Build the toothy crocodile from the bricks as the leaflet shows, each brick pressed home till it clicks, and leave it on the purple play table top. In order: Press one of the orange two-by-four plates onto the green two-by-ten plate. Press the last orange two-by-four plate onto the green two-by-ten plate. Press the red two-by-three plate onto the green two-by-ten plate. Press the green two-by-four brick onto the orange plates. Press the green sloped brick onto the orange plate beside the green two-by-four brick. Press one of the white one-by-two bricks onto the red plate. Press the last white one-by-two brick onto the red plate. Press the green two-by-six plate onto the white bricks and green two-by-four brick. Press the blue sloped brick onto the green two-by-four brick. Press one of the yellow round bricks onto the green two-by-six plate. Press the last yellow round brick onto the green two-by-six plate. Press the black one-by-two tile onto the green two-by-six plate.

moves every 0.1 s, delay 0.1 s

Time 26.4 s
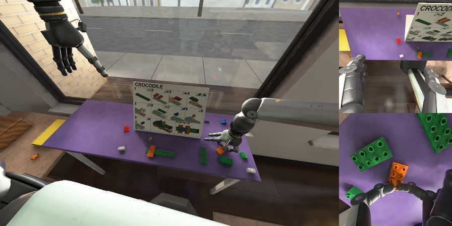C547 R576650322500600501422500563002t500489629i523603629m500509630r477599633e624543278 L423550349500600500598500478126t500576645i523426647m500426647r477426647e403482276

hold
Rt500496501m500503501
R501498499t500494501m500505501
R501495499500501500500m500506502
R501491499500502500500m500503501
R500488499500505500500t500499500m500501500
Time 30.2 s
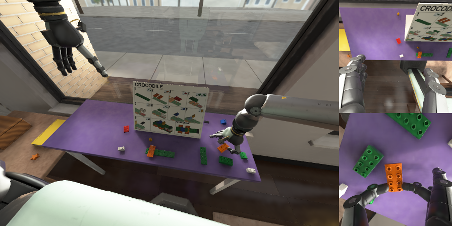C547 R576646322500600500451500587025t500477629i523585642m500520631r477581643e625543276 L423550349500600500598500478126t500576645i523426647m500426647r477426647e403482275

R498480498i500500499m500494498r500498501e498487499
R493475495500499500500i500503498m500495498r500501500
R487477491500498500500t500503499i500505496r500504498
R478482485500496500500i500508494r500505498
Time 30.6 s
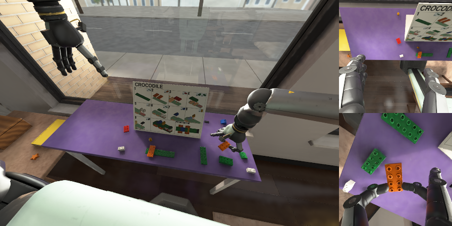C547 R574636320500600500449500586025t500477629i523584643m500520631r477581644e625537275 L423550349500600500598500478126t500576645i523426647m500426647r477426647e403482275

R470488480500493500500i500509494m500496498r500505497
R465494480500490501500i500509494r500505497
R462498484500488501500r500504498e483497518
R457500489500486500500i500506495r500504498e475494525
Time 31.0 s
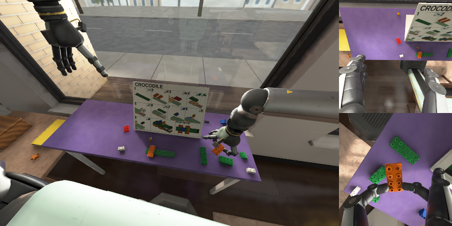C547 R561633313499600501440499580025t500477629i523590640m500520631r477586641e622536278 L423550349500600500598500478126t500576645i523426647m500426647r477426647e403482275

R451500493501485500500i500504497
R445499497500483501500
R443499501500482501500t500502499r500502499
R442499505501481501500e451498529
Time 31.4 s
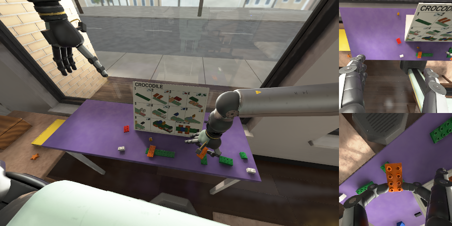C547 R539633311499600501422499563025t500477629i523593637m500520631r477589640e608534290 L423550349500600500598500478126t500576645i523426647m500426647r477426647e403482275

R441499507501481502500e448498525
R442500508500481502500i500502498e447501521
R442501508500481501500e447503518
R446503508501483501500m500497499r500501499e449503513
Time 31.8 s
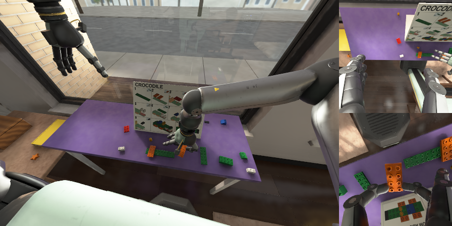C547 R510634315498600500406498535025t500477629i523592638m500520631r477590639e579534303 L423550349500600500598500478126t500576645i523426647m500426647r477426647e403482275

R450506508501485502500e452505509
R459509506501489501500
R467512504501493501500
R477517503500496501500
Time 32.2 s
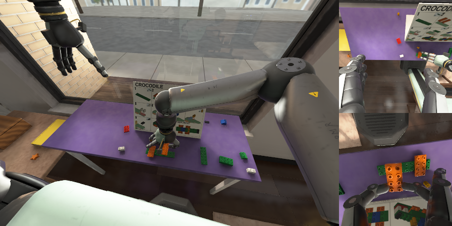C547 R493637317497600500402497519025t500477629i523591639m500520631r477591638e564536306 L423550349500600500598500479126t500576645i523426647m500426647r477426647e403482275

R487520502
R494520500
R499516499
R501508499
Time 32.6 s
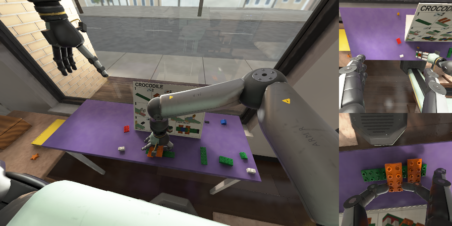C547 R487646318496600500401496517025t500477629i523591639m500520631r477591638e556542307 L423550349500600500598500478126t500576645i523426647m500426647r477426647e403482275

R501503499501500500500
hold
hold
R501501499500499500500
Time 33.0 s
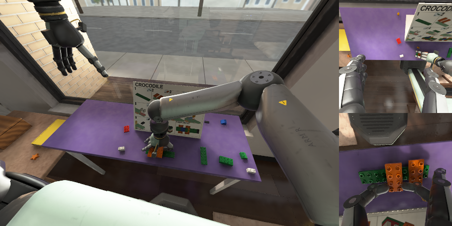C547 R487647318496600501401496516025t500477629i523591639m500520631r477591638e556544307 L423550349500600500598500478126t500576645i523426647m500426647r477426647e403482275

R501503499
R501503498
R500502498
R500502499
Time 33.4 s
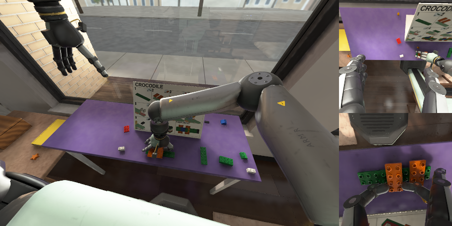C547 R487649318496600500401496516025t500477629i523591639m500520631r477591638e556545308 L423550349500600500598500478126t500576645i523426647m500426647r477426647e403482275

R501502499
R501501499
hold
hold
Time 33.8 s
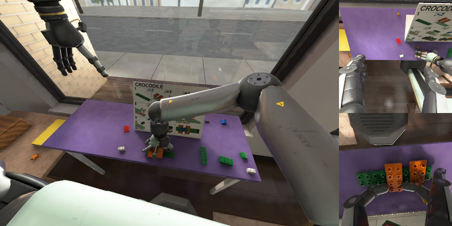C547 R487649318496600500401496516025t500477629i523591639m500520631r477591638e556545308 L423550349500600500598500478126t500576645i523426647m500426647r477426647e403482275

R501502499t500504498m500494497r500498501
R501503499i500503498r500497502
R501501499t500501499i500501499m500498499r500499500
R501499499t500499500i500501500m500500501r500501499
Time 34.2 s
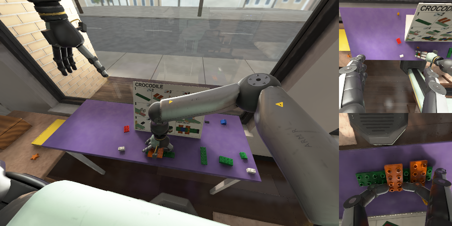C547 R487650318496600500401496516025t500478629i523592638m500520630r477589639e556545308 L423550349500600500598500478126t500576645i523426647m500426647r477426647e403482275

Rm500501500r500502499
R500497499t500498500i500499501
R500492499500499498500t500499500i500499501
R500486498500499497500i500503498m500501500r500503498
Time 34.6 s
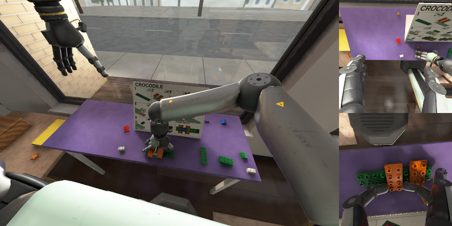C547 R487649318497600500401497516027t500476629i523591639m500521631r477591638e556545308 L423550349500600500598500478126t500576645i523426647m500426647r477426647e403482275

R499489492500500497500i500507495r500507495
R497496488t500502500i500512490m500498500r500511491e493495499
R498499490t500505500m500495500
hold
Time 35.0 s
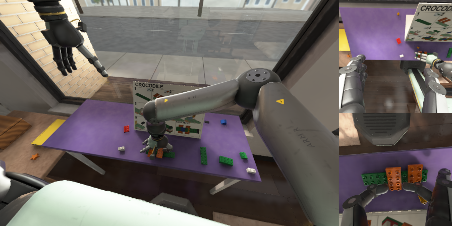C547 R487646315500600500401500515025t500478629i523598633m500520631r477600631e552542307 L423550349500600500598500478126t500576645i523426647m500426647r477426647e403482275

Rt500504500m500495500
Rt500503500m500495500
Rt500503500m500495500
Rt500503500m500495500
